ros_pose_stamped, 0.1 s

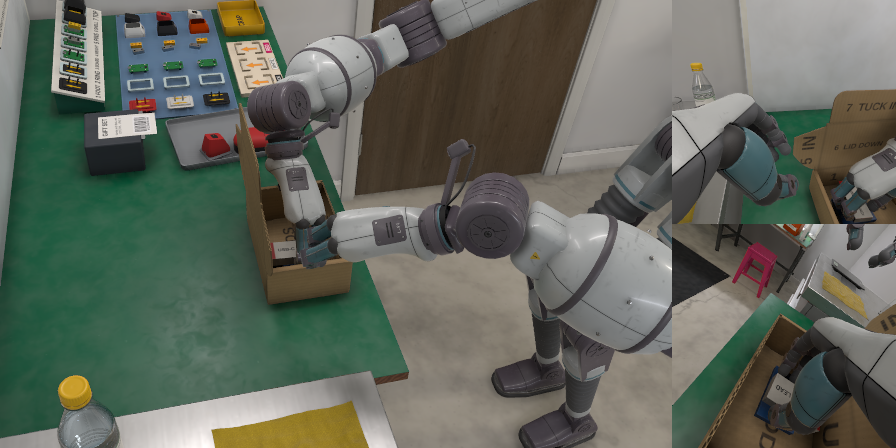R 746 35 840, -1 0 -100, 1 100 0, 42, tips 21 25 153, 30 88 154, 6 86 155. L 748 224 1020, 17 -56 -81, -99 -10 -14, 31, tips 21 -33 153, 29 -83 155, 6 -84 155. Base. Camera 980 914 1731, -23 -70 -68, -96 26 6
right_pose: {position: {x: 0.7456, y: 0.0351, z: 0.8404}, orientation: {x: -0.003, y: -1.000, z: -0.002, w: 0.005}}
right_gripper: {position: 0.0423}
right_thumb: {thumb_x: 0.0208, thumb_y: 0.0247, thumb_z: 0.1533}
right_index: {index_x: 0.0299, index_y: 0.0884, index_z: 0.1539}
right_middle: {middle_x: 0.0055, middle_y: 0.0865, middle_z: 0.1550}
left_pose: {position: {x: 0.7477, y: 0.2238, z: 1.0202}, orientation: {x: 0.689, y: -0.655, z: 0.270, w: 0.153}}
left_gripper: {position: 0.0309}
left_thumb: {thumb_x: 0.0215, thumb_y: -0.0325, thumb_z: 0.1531}
left_index: {index_x: 0.0294, index_y: -0.0835, index_z: 0.1546}
left_middle: {middle_x: 0.0055, middle_y: -0.0840, middle_z: 0.1546}
base: {forward: 0.0000, left: 0.0000, turn_left: 0.000}

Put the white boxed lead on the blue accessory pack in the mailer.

right_pose: {position: {x: 0.7456, y: 0.0351, z: 0.8405}, orientation: {x: -0.003, y: -1.000, z: -0.002, w: 0.004}}
right_gripper: {position: 0.0601}
right_thumb: {thumb_x: 0.0208, thumb_y: 0.0157, thumb_z: 0.1533}
right_index: {index_x: 0.0299, index_y: 0.0994, index_z: 0.1549}
right_middle: {middle_x: 0.0055, middle_y: 0.0995, middle_z: 0.1549}
left_pose: {position: {x: 0.7477, y: 0.2239, z: 1.0203}, orientation: {x: 0.689, y: -0.655, z: 0.270, w: 0.153}}
left_gripper: {position: 0.0307}
left_thumb: {thumb_x: 0.0216, thumb_y: -0.0331, thumb_z: 0.1531}
left_index: {index_x: 0.0295, index_y: -0.0839, index_z: 0.1546}
left_middle: {middle_x: 0.0055, middle_y: -0.0847, middle_z: 0.1547}
